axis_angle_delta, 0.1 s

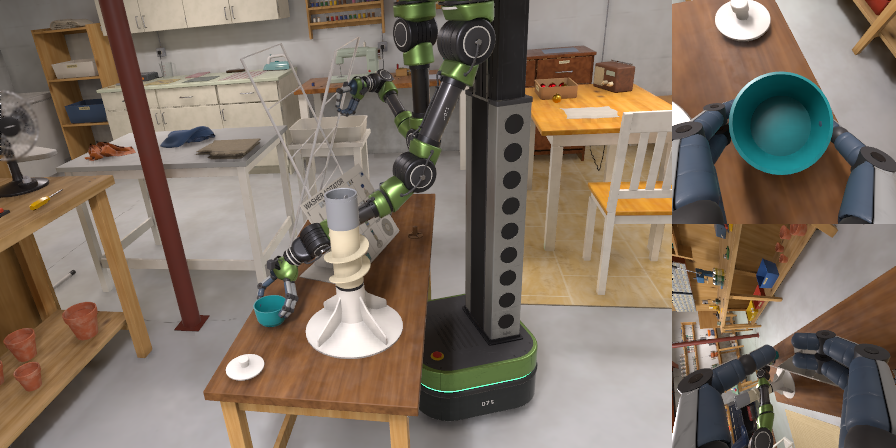R 354 -376 439, 77 29 -56, -41 -44 -80, 16, tips 0 -17 130, 12 16 131, -12 16 131. L 712 328 48, 49 45 -75, 68 -73 0, 83, tips 0 48 145, 12 -53 147, -12 -51 146. Base. Camera 662 1615 852, -12 -91 -41, -98 17 -10

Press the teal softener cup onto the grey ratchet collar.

right position: 0.0 0.0 0.0; gripper: 1.6; thumb: 0.0 0.0 0.0; index: 0.0 0.0 0.0; middle: 0.0 0.0 0.0
left position: -2.2 -0.9 5.2; rotation: 0.01 -0.05 1.00 4.1; gripper: 6.8; thumb: 0.0 -3.0 -0.5; index: 0.0 2.6 -0.2; middle: 0.0 2.7 -0.2
base: 0.0 0.0 0.0
